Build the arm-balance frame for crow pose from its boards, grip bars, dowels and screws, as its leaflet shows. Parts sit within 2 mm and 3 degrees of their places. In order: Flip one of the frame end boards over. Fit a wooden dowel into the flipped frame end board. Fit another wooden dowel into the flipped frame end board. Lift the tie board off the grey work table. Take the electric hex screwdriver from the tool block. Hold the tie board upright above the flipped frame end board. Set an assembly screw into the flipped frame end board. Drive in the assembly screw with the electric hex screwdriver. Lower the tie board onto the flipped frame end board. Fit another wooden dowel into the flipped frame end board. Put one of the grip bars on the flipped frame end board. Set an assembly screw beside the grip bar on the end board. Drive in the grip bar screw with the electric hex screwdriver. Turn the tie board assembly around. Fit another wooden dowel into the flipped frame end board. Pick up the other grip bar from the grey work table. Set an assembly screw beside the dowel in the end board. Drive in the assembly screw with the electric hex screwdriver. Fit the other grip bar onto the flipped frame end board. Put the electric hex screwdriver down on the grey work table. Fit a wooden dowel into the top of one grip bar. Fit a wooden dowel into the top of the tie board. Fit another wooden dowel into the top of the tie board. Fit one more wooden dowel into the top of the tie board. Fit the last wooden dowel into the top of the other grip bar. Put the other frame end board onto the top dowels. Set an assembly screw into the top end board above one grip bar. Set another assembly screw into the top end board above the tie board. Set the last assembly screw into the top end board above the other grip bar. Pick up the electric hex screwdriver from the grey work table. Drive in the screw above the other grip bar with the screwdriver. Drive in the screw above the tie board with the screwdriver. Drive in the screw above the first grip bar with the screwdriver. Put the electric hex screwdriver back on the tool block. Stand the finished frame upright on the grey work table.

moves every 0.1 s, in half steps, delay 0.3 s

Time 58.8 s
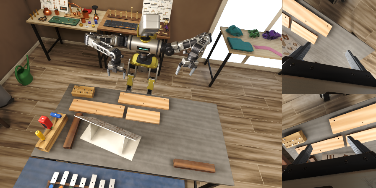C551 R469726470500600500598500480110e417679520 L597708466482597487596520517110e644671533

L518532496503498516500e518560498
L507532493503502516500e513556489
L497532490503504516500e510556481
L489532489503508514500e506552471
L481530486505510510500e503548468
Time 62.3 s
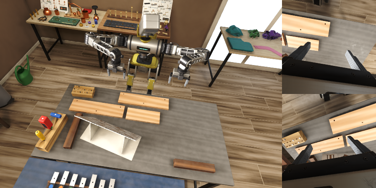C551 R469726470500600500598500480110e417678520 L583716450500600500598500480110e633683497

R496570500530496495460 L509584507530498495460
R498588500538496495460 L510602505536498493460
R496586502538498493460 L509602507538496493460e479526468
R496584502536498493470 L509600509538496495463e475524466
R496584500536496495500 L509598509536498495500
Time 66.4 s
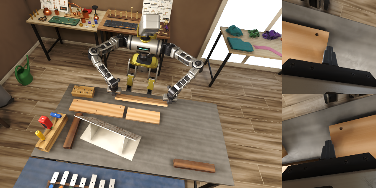C551 R463781465500599516599502487000e420703509 L579781450503599515599499487000e628702487

R497488490464498499500 L475488490465500509500
R497488490462498501500 L475488490463502509500
R499488488462498501500 L475488492463502509500
R499490488464498501500 L475490492464502507500
R497492490464498501500 L475492490464502507500
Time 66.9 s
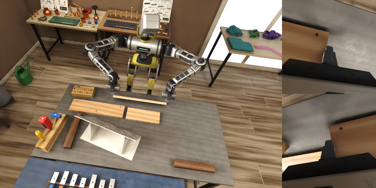C551 R459779463496598483599502486000e412699518 L575779448500598483599498488000e634701492

R497494490464498501500 L475492490465504509500
R499492490462498501500e493512515 L475492492464504507500e504512504
R499494490462496501500e486520521 L475494492464502507500e500514498
R501500490466496501500e489518515 L477500492466502507500e498520496
R503506494472496500500e496508502 L480504496470504507500e498522496
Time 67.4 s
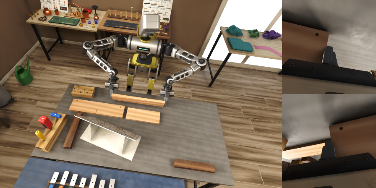C551 R455778460491587452599502485000e406702526 L571778445495587451599499488000e637704496

R510502497482496500500e495528510 L486502499482504506500e498510498
R510502499 L488500501494504505500e500504500
R504502500 L496500500
R494502503 L506500499
R484502503 L516500499
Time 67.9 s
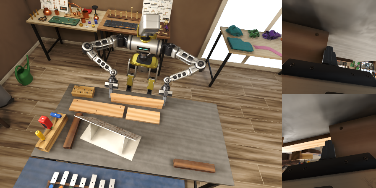C551 R453778458489571430599501485000e404707530 L569778443492571430599499488000e637708496

R478500502 L522500496
L514500497
R496500500
hold
hold
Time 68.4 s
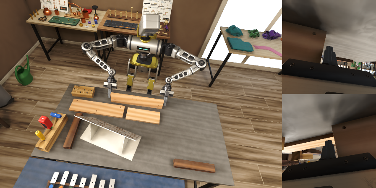C551 R450779459491571430599500487000e402708534 L571778443490571430599500486000e639708499

hold
hold
hold
R500500500514500499500 L502502500514500497500
R498502500528500498500 L502502500528500496500
R500500498534500497500 L500500498534500497500
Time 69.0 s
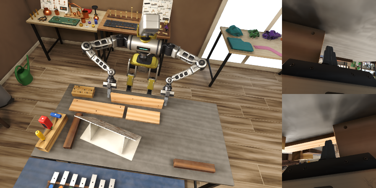C551 R450779459491571430599500487000e402708534 L572778442490571430599500486000e640708500

R500502500536500495500e514462475 L500500500534500495500
R500500500534500495500 L500500500534500495500
R500500500534500495500 L500502500534500495500
R500502502536500495500 L500502500536500495500
R500500500536500497500 L500500502536498495500e473480472
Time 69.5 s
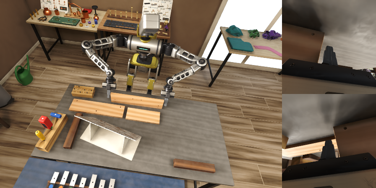C551 R449779459493585448599500487000e404702530 L572779442493585448599500486000e638704497

R502500500534500497500 L500500502534498497500
R502502502534500495500 L500502502534500497500
R500502502534500495500 L500502500534500495500
R500502500534500495500 L500502500534500495500
R500500500534500495500e533504461 L500500500534500495500
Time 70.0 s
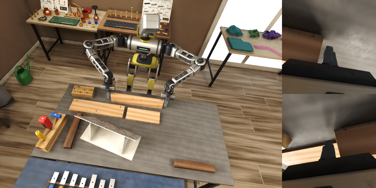C551 R449779459496598478599501487000e409697522 L572779442497598478599500487000e631699490

R500500502534500495500 L500500502536500495500
R500502502534500497500 L500500502534500495500
R500502500534500497500 L500500500534500495500
R500500500534500497500 L500502500534498495500
R500500500534502495500 L500502500534500495500e447510471
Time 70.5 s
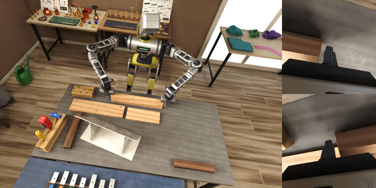C551 R450779459501599510599500487000e417699513 L572779443502599511599500486000e622699482

R500500500534500495500 L500500500534500495500
R502500500532500497500 L498498500532500495500
R510500499520500498500 L490500503520500498500
R518500498 L482500504
R516498499 L482500504
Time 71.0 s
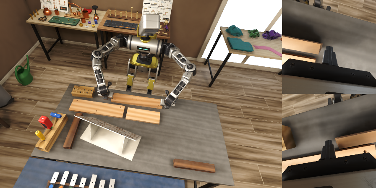C551 R450779459506591541599500487000e429706502 L572779443506591542599500487000e609703474

R514500497 L486502501
R516500497 L486502501
R516500497 L488502501
L486502501
R514500499498500498500 L486500503496500502500
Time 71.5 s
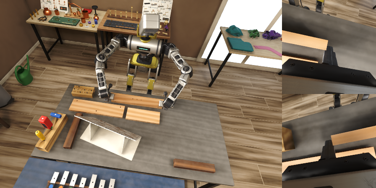C551 R452779459506587549599500487000e435709499 L569779443507587550599500487000e603706472

R512492499486500501500e473472514 L484494503484500503500
R508486501470500503500e446454531 L480488506472498506500
R505486506464500503500e437454542 L477486508465498509500
R503492508464500503500e442460547 L475490510465500509500
R503496508464500501500 L475494510465500509500
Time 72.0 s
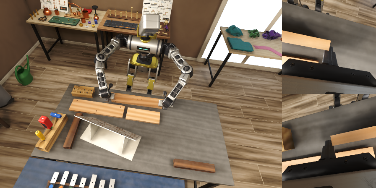C551 R452779459505589546599501487000e433707500 L569779443509589546599498486000e605704472

R503496508464500501500 L475494510465500509500
R501496508462502501500 L475494510465500509500e534482523
R501500508462502501500 L475498510465500511500e530486521
R501502508464500503500 L475500510465500511500e526490520
R503502508464500503500 L475500512465500509500
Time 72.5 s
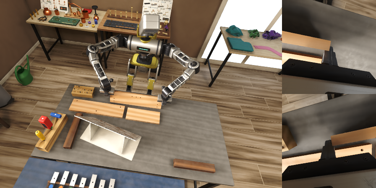C551 R450778461500599515599502488000e417698512 L566778446505599514599497486000e617698479

R503500508462500501500 L475500512463500509500
R503502510462500501500 L473500512463502511500
R503504510464498501500 L473502514465502511500
R503504510464498501500e472530547 L475504514465502509500e517534509
R503506510462500501500 L475506514465502509500e512536505
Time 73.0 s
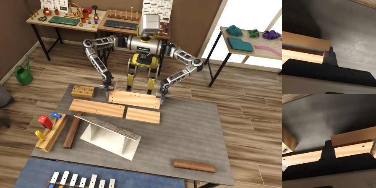C551 R447779464495598482599502487000e407696525 L563780448501598481599497487000e624696484

R503506510462500501500 L475506514465502511500
R503506510462498501500 L473508514465504511500
R503508512462498501500 L473508516465504509500
R503508512462498499500 L473508516465504509500
R503508510464498499500 L473508514465504509500e494560499
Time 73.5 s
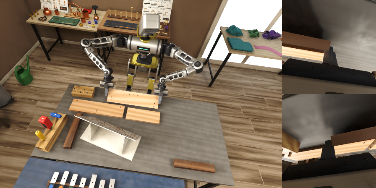C551 R443782466491586450599503486000e400703537 L560782451496586449599497488000e627704486

R505508510464498501500 L475510516465504509500
R505510512464496501500 L475510516467504509500e486562501
R507512509468496501500 L477514514471506509500e486558505
R510514505474498500500 L481516510477504508500e488548505
R516508501 L485510507489504507500
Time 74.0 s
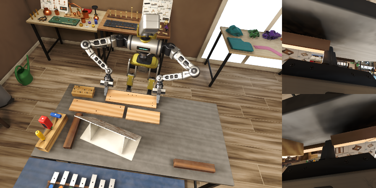C551 R440786469487565425599502485000e397713547 L557786453493564424599497489000e625718485

R508506501496498498500 L490506505
R502506504 L498506504
R494506505 L506506503
R484504505 L514506503
R476504506 L522506500
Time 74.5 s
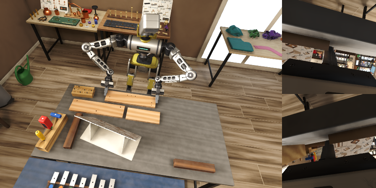C551 R440788471486549414599502485000e398719549 L556788455491549413599499489000e623727486

R486502503 L516502499e520498516
R496498500
hold
hold
R496474500502500498520 L502480500
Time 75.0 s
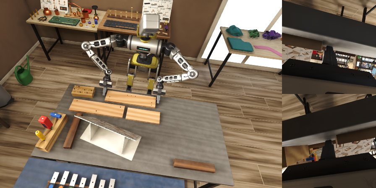C551 R436789472488550414599501486000e397718553 L559789455489550414599500487000e627726489

R488452501506500499500 L504458500
R480456500516500499500 L504444500
R474474496526500496500 L504442498
R469482493532500495500 L502462498
R469484495536500495500
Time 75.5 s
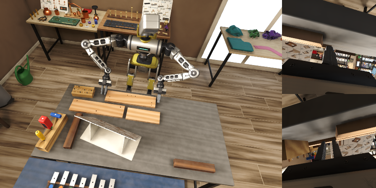C551 R435784472488552415599500486020e396715557 L559784455489550414599500487000e629724491

R470486497538500495500
R468488497538500495500
R470488497538500495500
R470486499538500495500
R470484499538500495500
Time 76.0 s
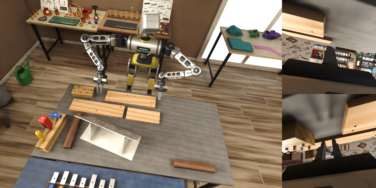C551 R427778470491574434599500486020e395708561 L560776455489550414599500487000e632721493

R470484499538500495500
R470484499538500495500e508472457
R470482499538500495500 Le498496496
R470480499538500495500
R470486501536500495500
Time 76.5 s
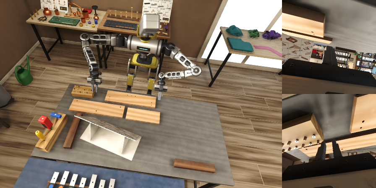C551 R418773470495593463599500486020e396702554 L560776455489550414599500487000e632721492

R476506500530500495500
R484522499520500498500
R492520499510500499500
hold
hold
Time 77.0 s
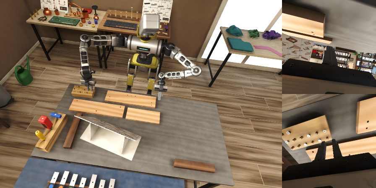C551 R410770469500600495599499486020e399697541 L560776455489550414599500487000e632720492

hold
hold
R500514500500500502500
R500528500
R500534500
R500528500
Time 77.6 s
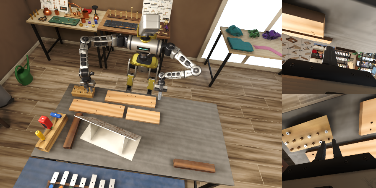C551 R409773469501600500599499486020e400698538 L560776455489550414599500487000e632720492

R500516500
hold
R500500500
hold
R500500500500500500480
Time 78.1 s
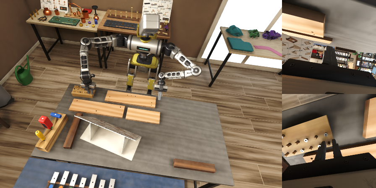C551 R409780469500600500599500486020e401701537 L560776455489550414599500487000e632720492

hold
hold
hold
R500496500
R500478500
R500458500
